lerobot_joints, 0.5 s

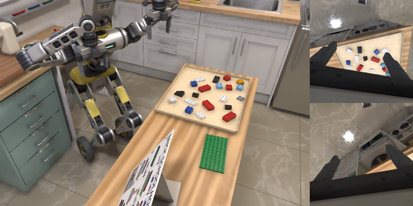R joints 123 48 -81 105 -57 115 -114, 347 -206 226, 0 0 -100, 0 100 0, 110. L joints 139 32 -95 82 -49 115 -122, 373 154 308, 0 0 -100, 0 100 0, 110. Torso joints 230. Base. Camera 1293 -652 818, -60 51 -61, 64 76 1
{"right_j1.pos": 123.1, "right_j2.pos": 48.5, "right_j3.pos": -80.9, "right_j4.pos": 104.7, "right_j5.pos": -57.4, "right_j6.pos": 115.2, "right_j7.pos": -114.4, "right_grip.pos": 100, "left_j1.pos": 139.5, "left_j2.pos": 31.6, "left_j3.pos": -95.4, "left_j4.pos": 81.7, "left_j5.pos": -49.1, "left_j6.pos": 115.2, "left_j7.pos": -122.5, "left_grip.pos": 100, "t1.pos": 230.0, "forward.pos": 0.0, "left.pos": 0.0, "turn_left.pos": 0.0}

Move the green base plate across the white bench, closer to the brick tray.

{"right_j1.pos": 123.1, "right_j2.pos": 48.5, "right_j3.pos": -80.9, "right_j4.pos": 104.7, "right_j5.pos": -57.4, "right_j6.pos": 115.3, "right_j7.pos": -114.4, "right_grip.pos": 100, "left_j1.pos": 139.5, "left_j2.pos": 31.6, "left_j3.pos": -95.4, "left_j4.pos": 81.8, "left_j5.pos": -49.1, "left_j6.pos": 115.1, "left_j7.pos": -122.4, "left_grip.pos": 100, "t1.pos": 230.0, "forward.pos": 20.1, "left.pos": -2.8, "turn_left.pos": -17.8}
